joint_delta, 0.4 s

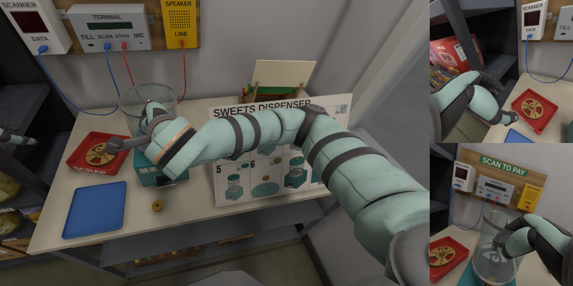R joints 74 35 -61 127 55 -122 155, 487 12 254, 46 42 -78, 88 -32 35, 0, tips 13 34 103, 18 44 105, 5 43 103. L joints 54 73 -29 132 85 -111 154, 500 240 279, 40 -41 -82, -70 -71 1, 46, tips 13 -10 105, 18 -68 105, 3 -69 105. Torso joints 244. Base. Head -19 42. Camera 137 -26 567, 61 -24 -75, -32 -95 4

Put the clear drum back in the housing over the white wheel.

R483492506498483500487500t500529483i497475485m499492494 L499499499500498501500501t500500500i500500500m500500500 B500500500 E501500
